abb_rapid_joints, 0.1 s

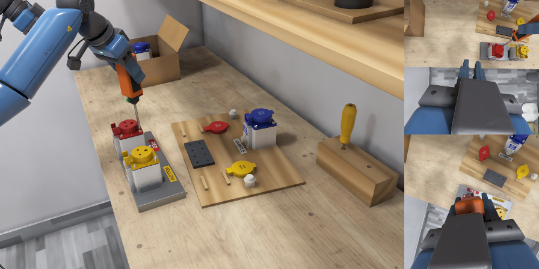R joints -29 33 90 0 -95 0, 624 82 262, 42 23 -88, 47 -88 0, 46. L joints 17 6 141 16 -111 -14, 479 278 309, 61 -8 -79, -14 -99 0, 15. Torso joints 830. Base. Camera 484 -787 614, 29 79 -54, 92 -38 -7
T_ROB_R: MoveAbsJ [-28.7,33.4,90.1,-0.3,-94.9,0.4], vmax, fine, tool0;
T_ROB_R: g_MoveTo 46.2;
T_ROB_L: MoveAbsJ [17.1,6.0,141.2,16.2,-111.1,-14.4], vmax, fine, tool0;
T_ROB_L: g_MoveTo 14.9;
Set_torso [830.0];
Set_base [0.0,0.0,0.0];

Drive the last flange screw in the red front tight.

T_ROB_R: MoveAbsJ [-28.6,33.0,88.6,0.0,-93.4,0.4], vmax, fine, tool0;
T_ROB_R: g_MoveTo 30.5;
T_ROB_L: MoveAbsJ [17.1,6.3,140.7,16.1,-111.1,-14.3], vmax, fine, tool0;
Set_base [-0.1,0.0,0.0];
